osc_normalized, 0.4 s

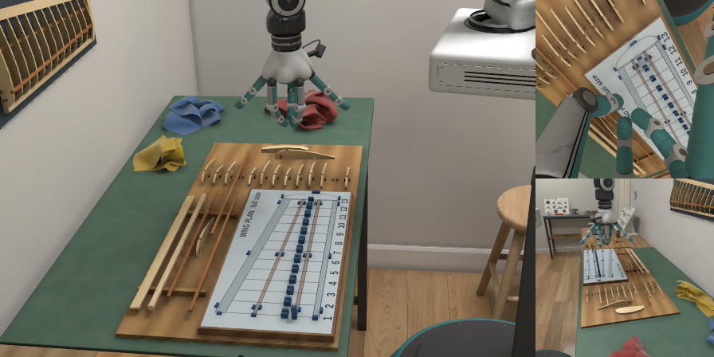R 441 234 216, 0 0 -100, -21 98 0, 16, tips 0 -16 146, 111 -36 130, 9 12 147, -9 12 147, -111 -36 131. Base. Camera -86 1622 840, 34 -82 -46, -93 -36 -5

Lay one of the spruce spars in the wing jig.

[0.001, 0.002, -0.253, 0.000, 0.000, 0.000, 0.80, 0.000, 0.000, 0.000, 0.000, 0.000, 0.000, 0.000, 0.000, 0.000, 0.000, 0.000, 0.000, 0.000, 0.000, 0.000, 0.000, 0.000, 0.000]
